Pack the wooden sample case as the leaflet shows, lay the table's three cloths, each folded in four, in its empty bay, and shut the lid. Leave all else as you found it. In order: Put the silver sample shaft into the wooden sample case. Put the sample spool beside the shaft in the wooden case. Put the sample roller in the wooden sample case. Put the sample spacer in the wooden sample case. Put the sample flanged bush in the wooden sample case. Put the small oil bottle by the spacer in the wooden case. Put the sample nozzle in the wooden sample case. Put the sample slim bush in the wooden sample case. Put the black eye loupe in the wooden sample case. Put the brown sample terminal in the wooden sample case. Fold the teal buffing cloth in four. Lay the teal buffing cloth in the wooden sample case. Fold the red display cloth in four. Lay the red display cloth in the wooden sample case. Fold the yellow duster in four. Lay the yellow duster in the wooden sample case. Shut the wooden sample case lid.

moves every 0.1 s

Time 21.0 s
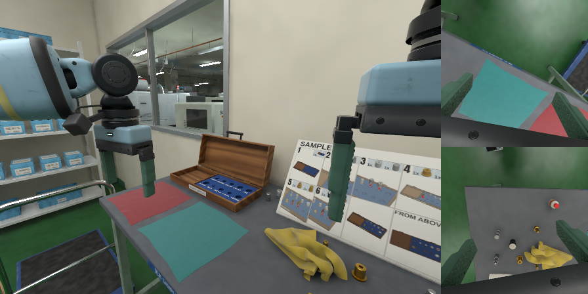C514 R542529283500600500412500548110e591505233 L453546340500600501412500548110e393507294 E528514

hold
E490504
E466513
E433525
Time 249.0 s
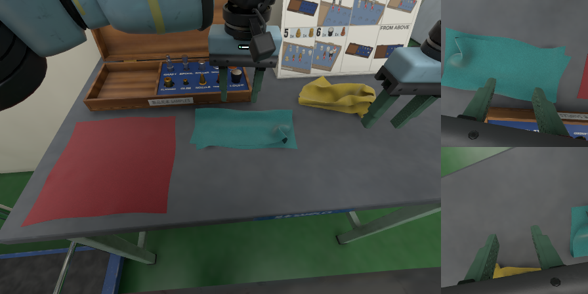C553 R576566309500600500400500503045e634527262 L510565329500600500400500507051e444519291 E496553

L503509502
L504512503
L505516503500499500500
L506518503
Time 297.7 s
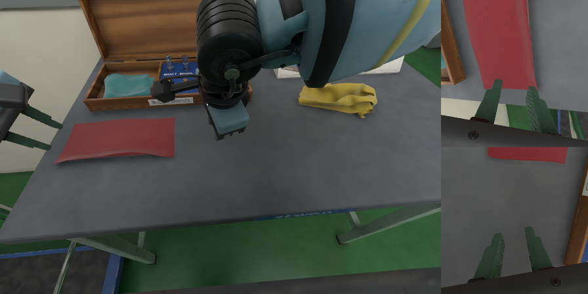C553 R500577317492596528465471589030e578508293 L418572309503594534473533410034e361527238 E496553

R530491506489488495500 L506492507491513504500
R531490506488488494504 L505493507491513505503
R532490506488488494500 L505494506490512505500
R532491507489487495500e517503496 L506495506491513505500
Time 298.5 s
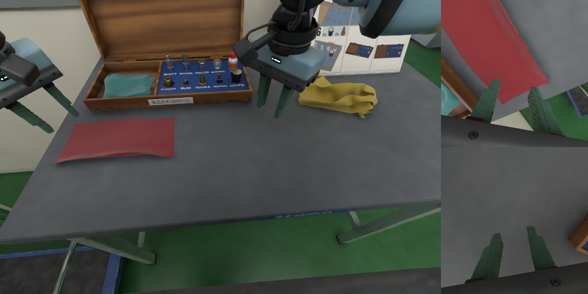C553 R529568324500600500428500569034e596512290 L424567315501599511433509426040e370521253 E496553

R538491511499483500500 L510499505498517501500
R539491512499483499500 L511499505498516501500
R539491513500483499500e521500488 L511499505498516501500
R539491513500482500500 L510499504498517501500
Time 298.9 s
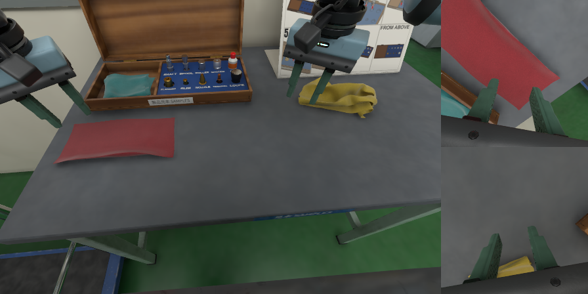C553 R546564329500600499412500548037e606514285 L428566317502600508417506445044e373520258 E496553

R540490512500482500500 L510499504498517501500
R540490512500483499500 L510500504497516501504
R539490512500483499500 L510500505497516501500
R538491512500482499503 L510499505498517501500
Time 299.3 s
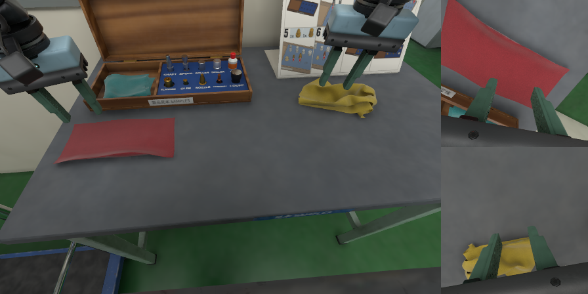C553 R563560334500600499403500524037e614516280 L433566319502600504406503467048e377520263 E496553

R538491512500483500500 L510499504498516501500
R537491511500484500500 L510499504498515501500
R531493509500486499500e508499492 L508500504498513501500
R525495508500489499500 L506500503499511500500
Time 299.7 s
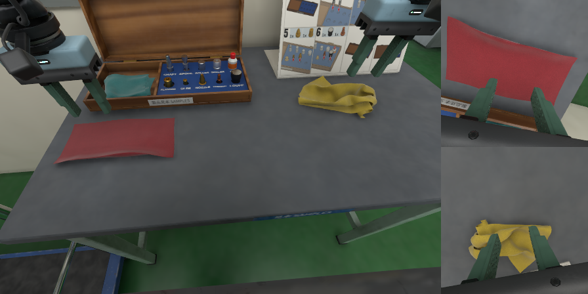C553 R577557338500600499400500501040e619517277 L436566321501600500401501488048e381520267 E496553

R518495506500492500500 L504500502499508500500
R512497503500494500500 L503499501499505500500
R506498502
R502499501
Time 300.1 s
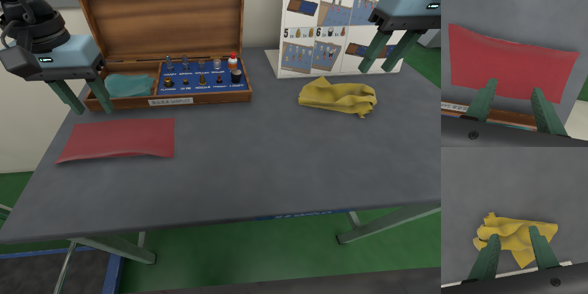C553 R582556340500600499400500494040e620517276 L438566321501600499400501494048e382520269 E496553

hold
hold
L500502501e501497500
L501505501
L502508501
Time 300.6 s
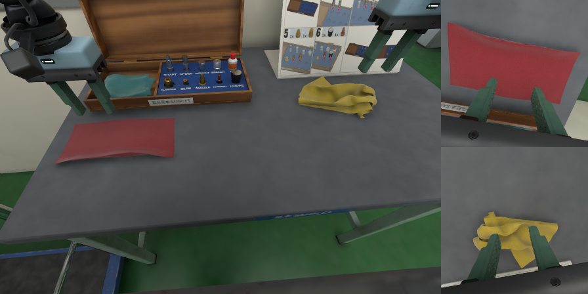C553 R582556340500600500400500494040e620517276 L438567321501600499400501494048e382520269 E496553

L502512502
L502515503501500501500
L503518503
L503520502500499500500
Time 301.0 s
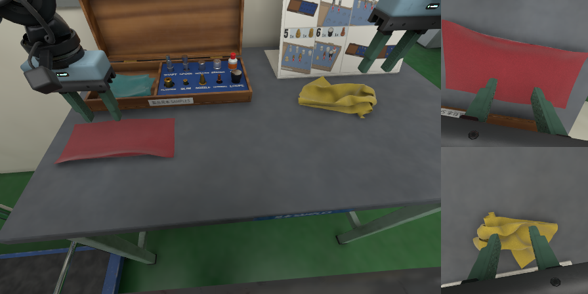C553 R582556340500600500400500494040e620517276 L439573322500600500400500494048e383522270 E496553

L503520503500499500500
L503520503
L503520503
L502520502500499500500
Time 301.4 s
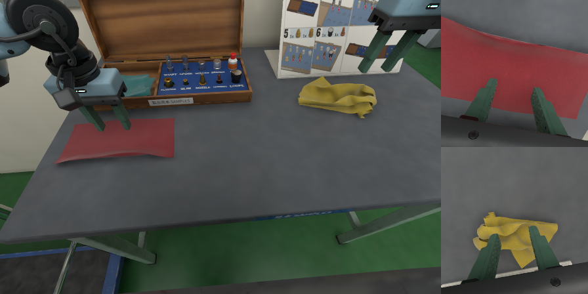C553 R582556340500600500400500494040e620517276 L440582323500600500400500493048e384526272 E496553

L501519501e502504502
L500516500
L500512500
L500510500
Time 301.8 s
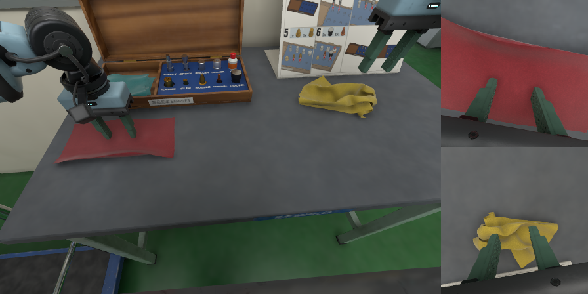C553 R582556340500600500400500494040e620517276 L440588324500600500400500492048e384528272 E496553

L500507500
hold
hold
L500502499500500500495
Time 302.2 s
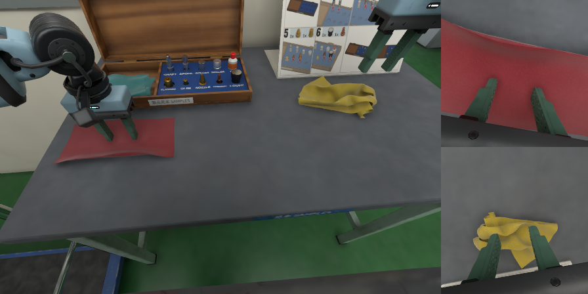C553 R582556340500600500400500494040e620517276 L440590324500600500400500492048e384529272 E496553

L500502499500500500490
L500502498
L500502498500500500490
L500502498
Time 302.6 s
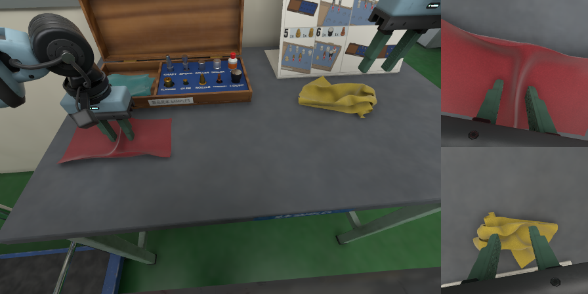C553 R582556340500600500400500494040e620517276 L440590323500600501400500492028e383529272 E496553

L499502498500500500493
L500502497
L500502497499500500493
hold
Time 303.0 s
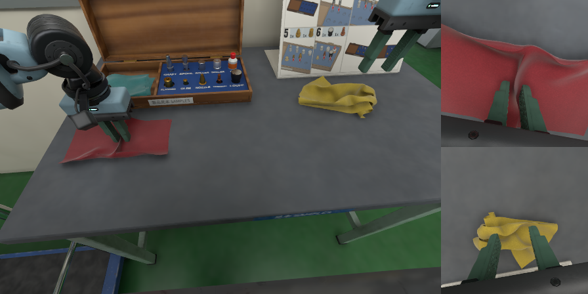C553 R582556340500600500400500494040e620517276 L440590323500600501400500492015e383529272 E496553

L500502498499500500494
L500502497
L500502497500500500495
hold
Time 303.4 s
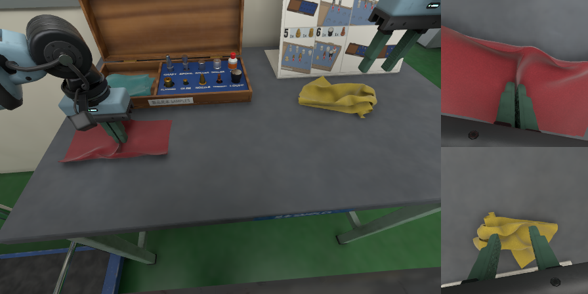C553 R582556340500600500400500494040e620517276 L440590322500600501400500492002e383529271 E496553

L500502498
hold
hold
hold
L500502500499501500509
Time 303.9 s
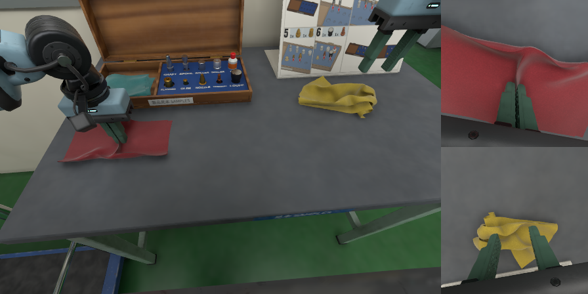C553 R582556340500600500400500494040e620517276 L440590322500600501400500492002e382529271 E496553

L500502500499501500518
L500502501500500501500
L500502501500500501511
L499502502500500500500
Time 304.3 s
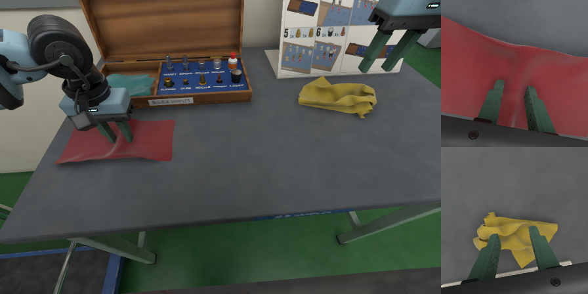C553 R582556340500600500400500494040e620517276 L440590322499600501400499493029e383529272 E496553

L500502502500500500509
hold
L500502501499500500510
L500502502
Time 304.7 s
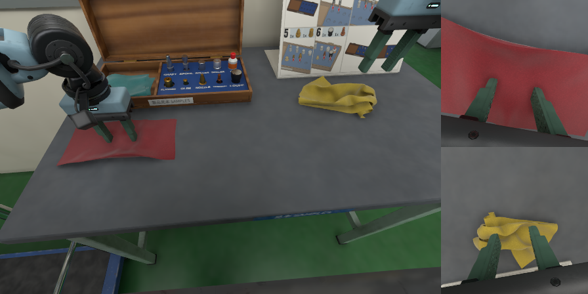C553 R582556340500600500400500494040e620517276 L440590323500600500400500493048e383529272 E496553

L500502502500500500500
hold
hold
L500500500
L500498500
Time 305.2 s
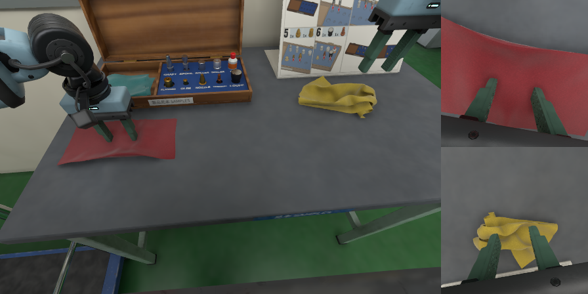C553 R582556340500600500400500494040e620517276 L440590323500600500400500493048e383529272 E496553

L500494500
L500491500500500500504
L500490498
L500491495499500500513
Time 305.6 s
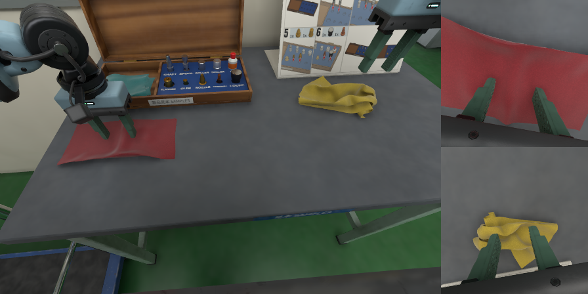C553 R582556340500600500400500494040e620517276 L440586323500600500400500493052e383528272 E496553

L500495490
L501500488
L501505490
L501509494
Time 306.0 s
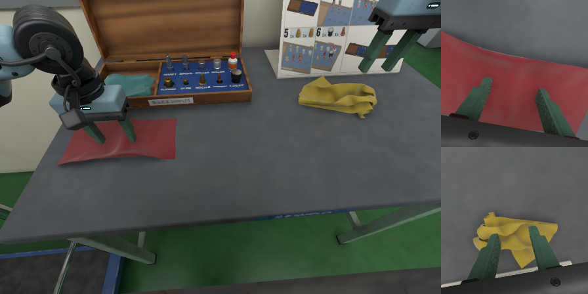C553 R582556340500600500400500494040e620517276 L441586318500600500400500493061e382528270 E496553

L500511497
L500511499
L500508500
L500506500
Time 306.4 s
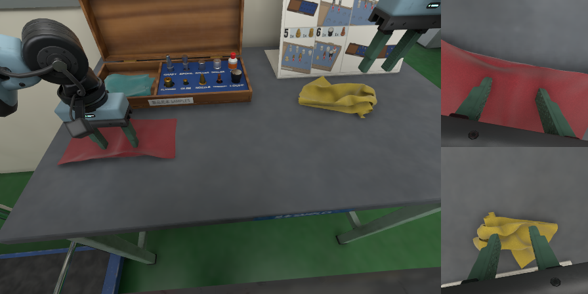C553 R582555340500600500400500494040e620517276 L441590318500600500400500493061e381530270 E496553

hold
L500505500500500500500
hold
hold
L500505500499500500490
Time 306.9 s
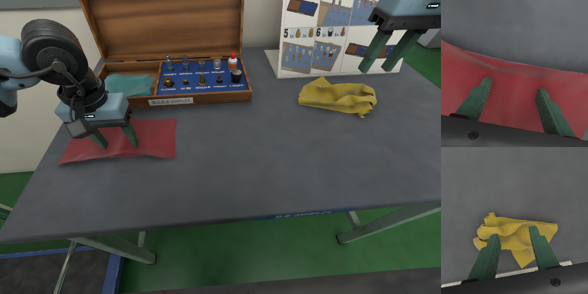C553 R582556340500600500400500494040e620517276 L441590318500600500400500493061e381530270 E496553

hold
hold
hold
L500505499500500500490
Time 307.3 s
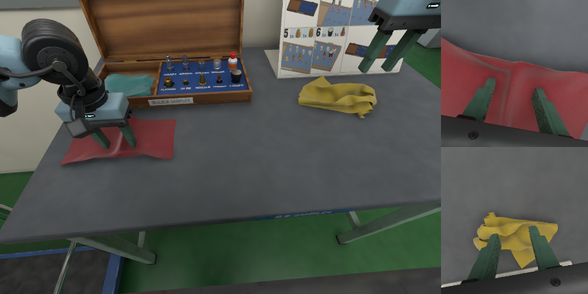C553 R582556340500600500400500494040e620517276 L441590318500600500400500492045e381530270 E496553

hold
hold
hold
L499505499499500500490
hold
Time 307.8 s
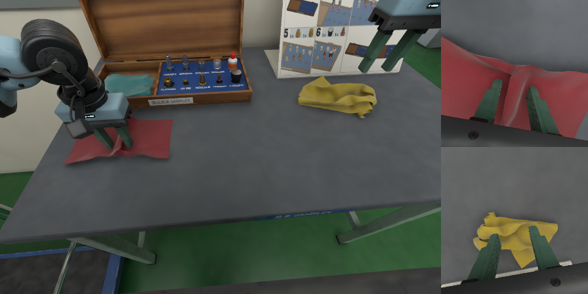C553 R582556340500600500400500494040e620517276 L441590318500600500400500492032e381530270 E496553

L500505500499500500497
hold
L500505500500500500492
hold
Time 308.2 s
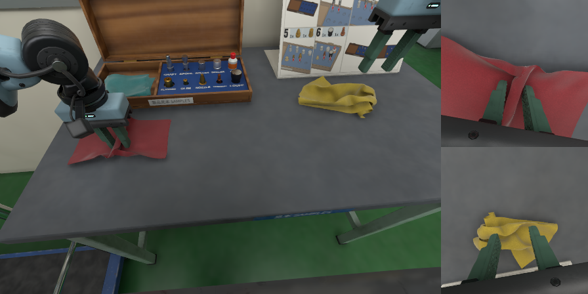C553 R582556340500600500400500494040e620517276 L441590318500600500400500492022e381530270 E496553

L499505499499500500497
hold
L500505499499500500492
hold
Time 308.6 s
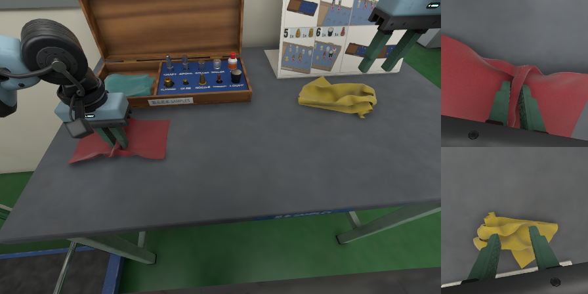C553 R582556340500600500400500494040e620517276 L441590318500600500400500492014e381530270 E496553

hold
hold
L499505500500500500493
L499505500500500500493
L499505499499500500494
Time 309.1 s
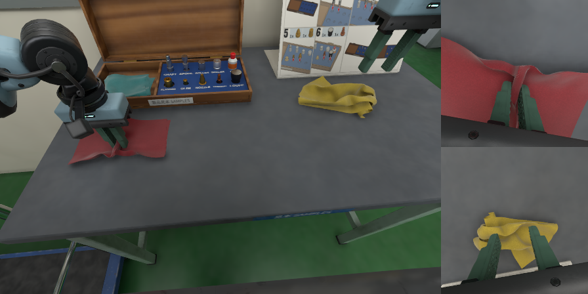C553 R582556340500600500400500494040e620517276 L441590318500600501400500492011e381530270 E496553

L499505499499500500494
L500505500499500500495
L500505500500500500495
L500505499500500500495
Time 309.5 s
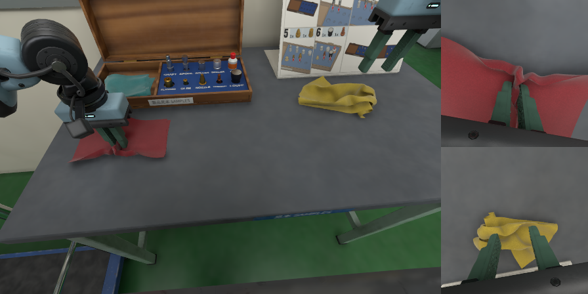C553 R582556340500600500400500494040e620517276 L441590318500600501400500492010e381530270 E496553

Le500499500
hold
hold
L499505500499501500500
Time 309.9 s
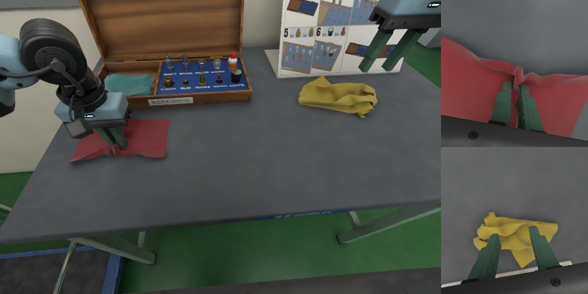C553 R582555340500600500400500494040e620517276 L441589318500600501400500492010e381529270 E496553

hold
hold
L500502499
L500497499
L500490500500499500500
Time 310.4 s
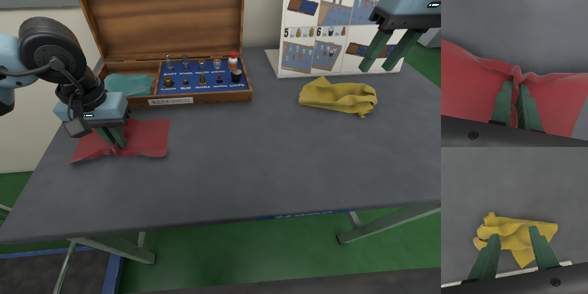C553 R582555340500600500400500494040e620517276 L441589317500600500400500493010e381529270 E496553

L500483501500498500500
L500477500
L500473500499499501500
L500469501500498500500e503483498
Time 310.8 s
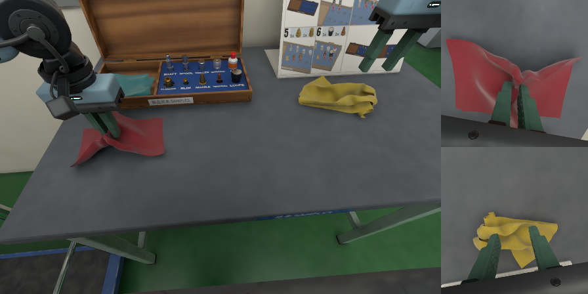C553 R582555340500600500400500494040e620517276 L441578318500600500400500490010e381525269 E496553

L500469500500498500500
L500471500
L500474501500498500500
L500478502500495500500
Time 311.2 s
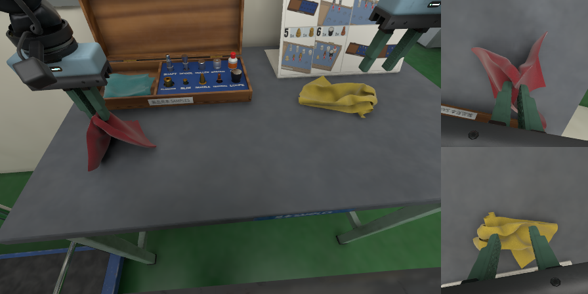C553 R582555340500600500400500494040e620517276 L441566318500600500401500487010e382519268 E496553

L500481503500492500500
L500485504500490499500
L500489505501490499500
L499491505501489499500
